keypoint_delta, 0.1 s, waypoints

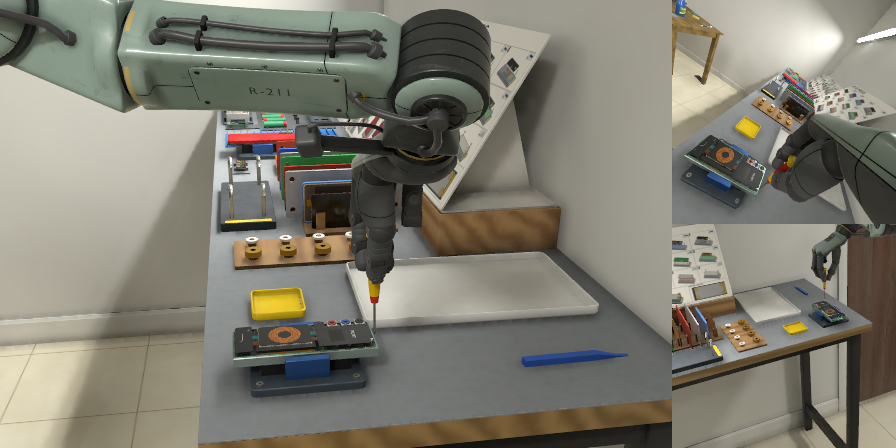R 42 286 655, -2 99 11, -8 -11 99, 1, tips 22 44 148, 31 67 150, 8 63 149, -14 51 70. Base. Camera 425, 0 35 94, 100 0 0

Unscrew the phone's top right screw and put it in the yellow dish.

R493498500503499505512500496t501506499i498494497m500499500r500500501 B500500500
